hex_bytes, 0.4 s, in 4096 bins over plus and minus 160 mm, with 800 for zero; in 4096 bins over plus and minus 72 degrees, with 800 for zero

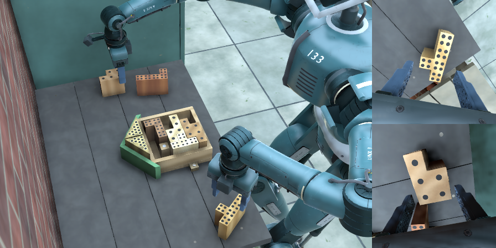R -212 1075 1240, 0 100 0, -29 0 96, 67. L 112 1028 714, 0 100 1, 83 1 -56, 67. Base. Camera 1147, 0 73 68, 100 0 0

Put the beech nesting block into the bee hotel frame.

7FE801851800800800653800800800800800800644800800800
